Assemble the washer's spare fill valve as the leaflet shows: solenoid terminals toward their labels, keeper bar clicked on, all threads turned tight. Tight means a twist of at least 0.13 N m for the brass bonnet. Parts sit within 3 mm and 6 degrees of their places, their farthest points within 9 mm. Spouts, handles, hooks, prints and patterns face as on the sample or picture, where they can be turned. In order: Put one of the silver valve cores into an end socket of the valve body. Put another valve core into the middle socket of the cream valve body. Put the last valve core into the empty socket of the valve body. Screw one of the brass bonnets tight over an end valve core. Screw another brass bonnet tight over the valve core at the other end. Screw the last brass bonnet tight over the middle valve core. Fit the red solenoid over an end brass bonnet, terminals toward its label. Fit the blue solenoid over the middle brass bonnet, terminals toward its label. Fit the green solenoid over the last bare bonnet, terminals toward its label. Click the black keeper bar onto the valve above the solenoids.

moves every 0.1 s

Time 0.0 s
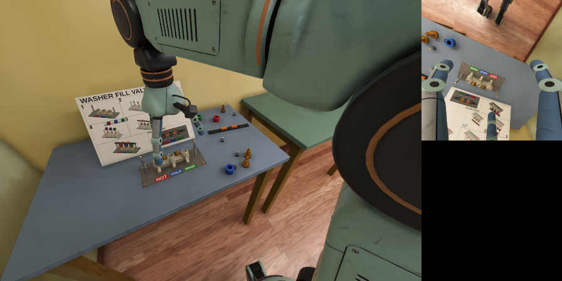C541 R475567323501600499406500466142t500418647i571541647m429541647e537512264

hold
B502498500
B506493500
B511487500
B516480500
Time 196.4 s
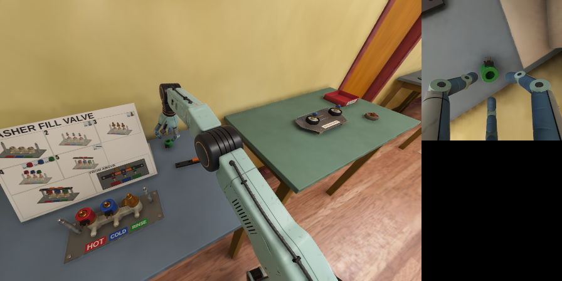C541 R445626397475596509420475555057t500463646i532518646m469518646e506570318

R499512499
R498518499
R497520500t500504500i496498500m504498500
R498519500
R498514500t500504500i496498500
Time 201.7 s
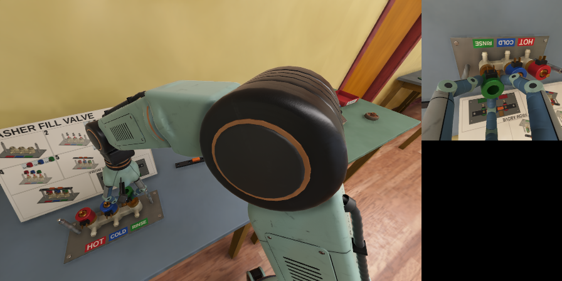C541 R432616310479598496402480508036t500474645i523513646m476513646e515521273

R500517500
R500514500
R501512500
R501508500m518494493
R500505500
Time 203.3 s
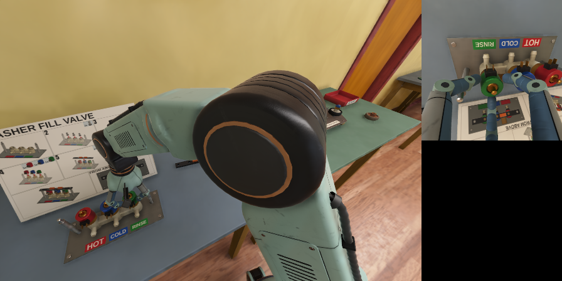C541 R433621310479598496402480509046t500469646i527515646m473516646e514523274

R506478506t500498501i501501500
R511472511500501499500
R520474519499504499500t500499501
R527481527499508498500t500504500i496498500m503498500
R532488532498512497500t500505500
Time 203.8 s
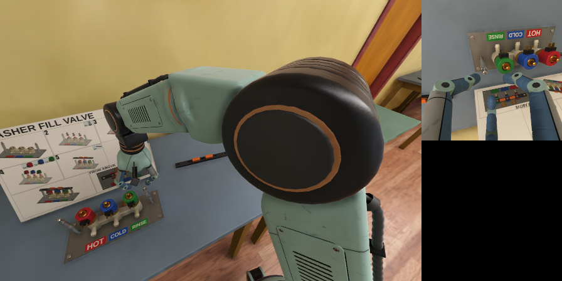C541 R442609320481598497403482517045t500470646i526515646m473515646e520520274

R535495534498515496500t500505500
R536501535498517496500t500501500i499500500m500501500
R536505535498517496500t500504499i495497499m505497499
R535508534498516496500t500501500i499499500m502499500
R535510534498516496500t500504499i495497499m505497499
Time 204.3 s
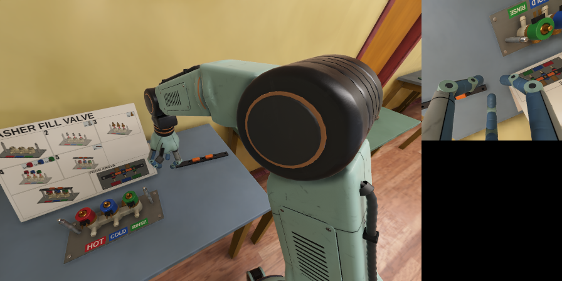C541 R462610339487599497412490547035t500474646i522513646m477513646e525520279

R535511534499517496500t500499501i501501501m499501501
R534512534499517496500m499500501
R534512534499516497500m499501501
R534512534500516497500
R535511533500517496500
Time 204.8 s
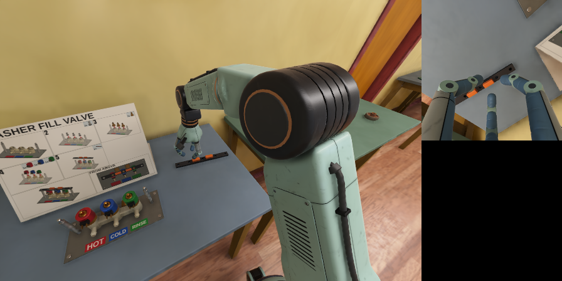C541 R481617358492600498431496572036t500474647i523513647m477513647e527524288

R535512533500517496500
R533511532500516496500
R530511530500516496500
R525512524500517497500
R519513517501516497500
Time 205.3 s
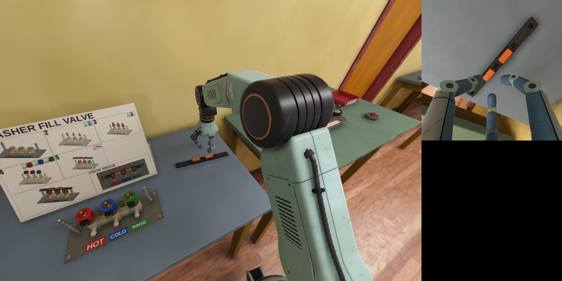C541 R497623374498600498457500590036t500474647i523513647m477513647e529531298

R511511510501514497500
R504509505501511498500
R500505501
R500502500500501499500
hold
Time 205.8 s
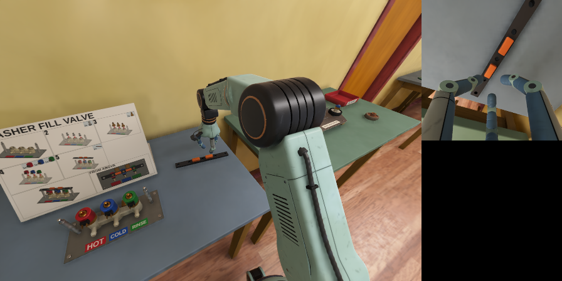C541 R499627376501600499469501595036t500474647i523513647m477513647e529533301

R499500500500500500500
R499501499
R499505498
R499511498
R498518498
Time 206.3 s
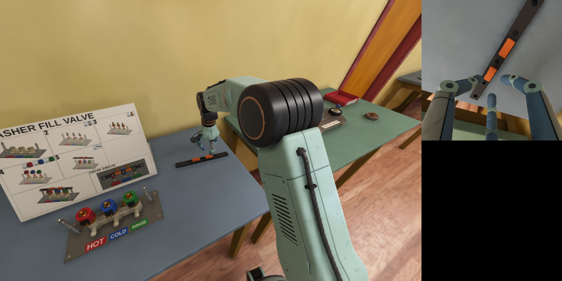C541 R499630375501600499469501595036t500474647i523513647m477513647e529533301

R498521499
R499519499
R500515499
R500510500
R500506500
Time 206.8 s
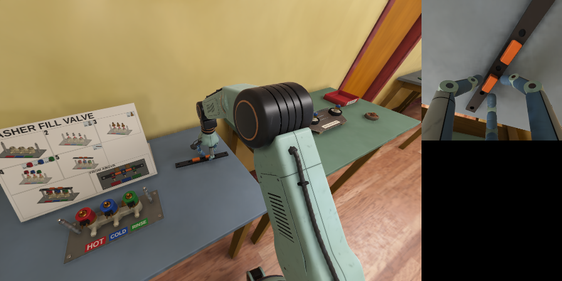C541 R498638375501600499469501595036t500474647i523513647m477513647e527536304

R501503500
hold
hold
Rt500506500i495497500m504497500
hold
Rt500506500m504497500
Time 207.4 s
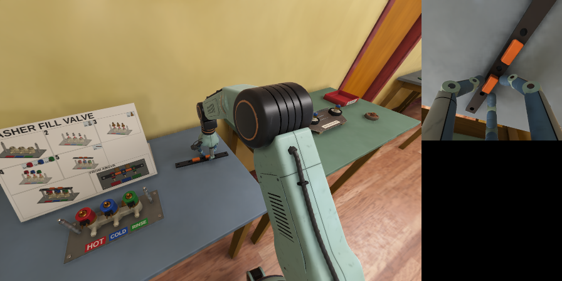C541 R499639375501600499469501595030t500478647i520512647m480512647e527536304

Rt500506500i495497500m504498500
Rt500506500i495497500m504498500
Rt500501500i499499500m505497500
Rt500507496i492495495m508495496
Rt500513493i485490490m515490491
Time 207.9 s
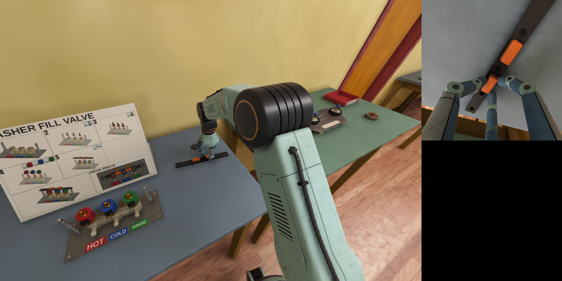C541 R499639375501600499469501595021t500481647i516510647m484510647e527536304

Rt500519490i479487487m519488487
Ri483488489
Rt500519490i488488492m511489492
Rt500518491i490488492m511489492
hold
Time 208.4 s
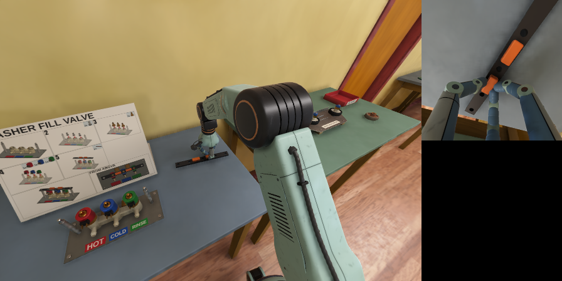C541 R499639375501600499469501595010t500482646i506509643m493509643e527536304

R499499500
R498493499
R496486497
R487479489
R477475480499499500500
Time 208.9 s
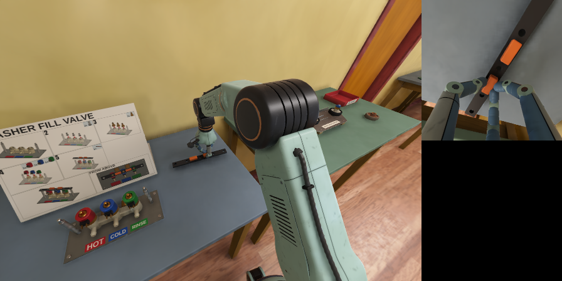C541 R494632371501600500469501595010t500482646i506509643m493509643e527534301

R469475472499498500500
R465481468499498500500
R462483466
R460484465499498500500
R461485465
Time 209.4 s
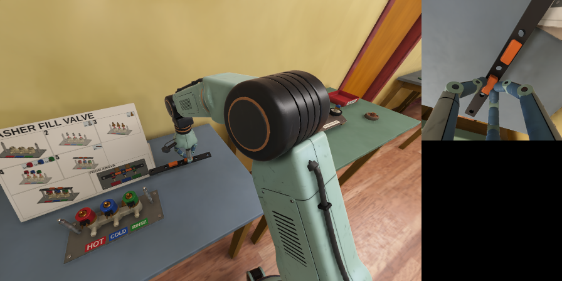C541 R475622353502600499465502594010t500482646i506509643m493509643e522527290

R461484466498498500500
R462484467498498501500
R462485466499498501500
R462485466499498500500
R461484465499498500500
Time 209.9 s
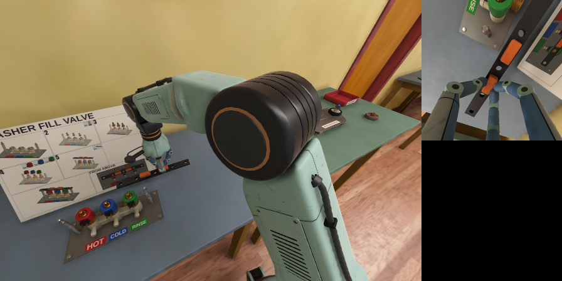C541 R454613334502600497462503592010t500482646i506509643m493509643e516525283

R461485466499498500500
R461484466499498500500
R462485467
R463486466498498501500
R466489469
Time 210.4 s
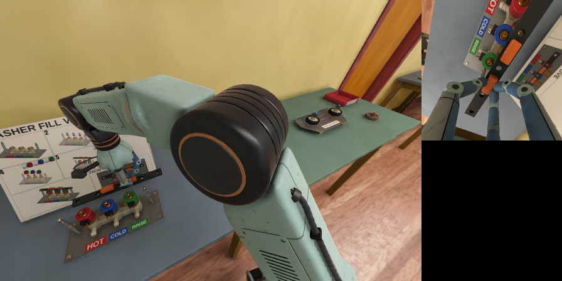C541 R433605316502600496458505591010t500482646i506509643m493509643e508527277

R469493473499498500500
R475502479499498500500
R483509485499498500500
R491510492
R497509497499499501500
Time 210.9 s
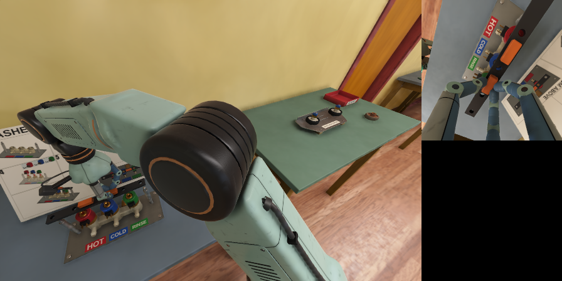C541 R423607307503600495456506590010t500482646i506509643m493509643e500531275

hold
R500501500
hold
hold
R501502501499500502500
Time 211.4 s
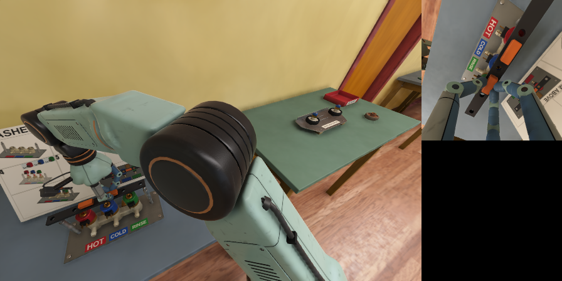C541 R423608307502600494455506589010t500482646i506509643m493509643e500531275

R502504502498500503500
R502508502498501502500
R502513502
R501515502
R501514501
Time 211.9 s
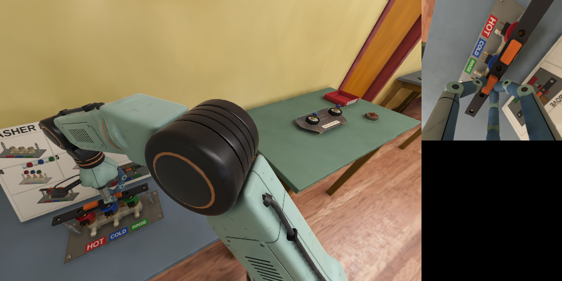C541 R424614308500600492456507590010t500482646i506509643m493509643e501531276

R501513500
R500510500
R500509500
R500509500
R500509500
hold
R500509500
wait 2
R500506500
R500503500
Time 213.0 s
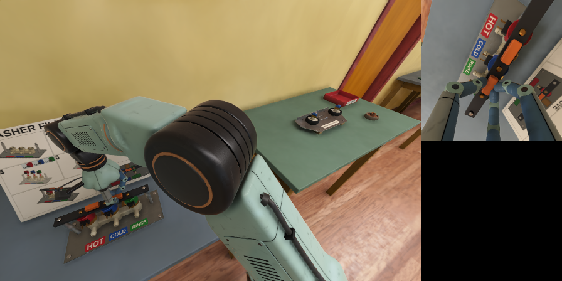C541 R424616308499600492456507590010t500483646i506509642m494509642e500532277

R500500500
R500497500
R500497500
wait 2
R500499500t500509496i495494496m505494496
Rt500500499i499500500m501500500
Rt500498500i502501500m498501500
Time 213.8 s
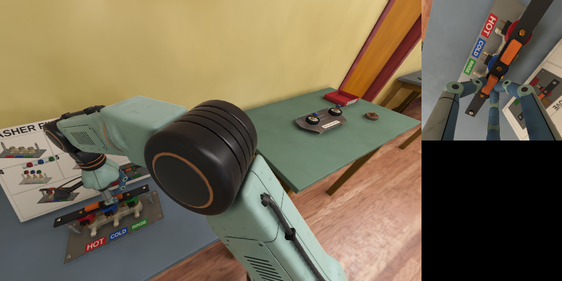C541 R424616308500600492456507590012t500482646i506510643m493510643e500532277

Rt500496500i504502500m496502500
Rt500494500i508502501m492502501
Ri511502503m489502503
Rt500497500i510501503m490501503
Ri507501502m493501502
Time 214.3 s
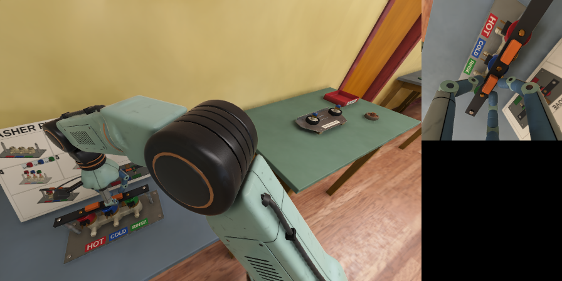C541 R424615308500600492456507590028t500475647i517512645m483512645e500532277

R500499500i504500501m496500501
R501494500m497500501
R501486498t500495500i507503501m493503501
R502473495501500500500
R504464492502499499500
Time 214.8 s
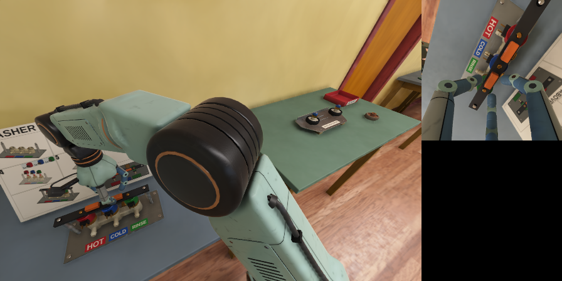C541 R424609307499600493456506590040t500471647i524514647m476514647e502530275

R505464489503499499500t500498500i502501500
R504470489504500499500
R504479492503501499500
R502488495503500500500
R501495498
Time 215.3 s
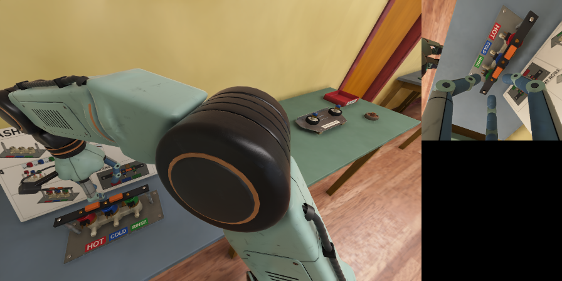C541 R426595302500600499456501590045t500469647i526515647m474515647e507525270

hold
hold
hold
R500500500
hold
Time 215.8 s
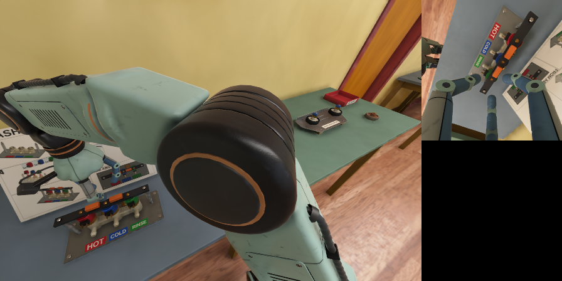C541 R427594302500600499455501590045t500469647i526515647m474515647e507525270

hold
hold
hold
hold
hold
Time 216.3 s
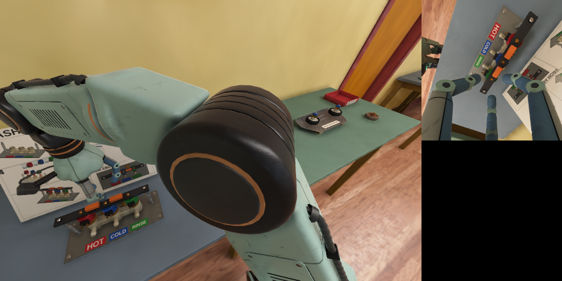C541 R427594302500600499455501590045t500469647i526515647m474515647e507525270

done
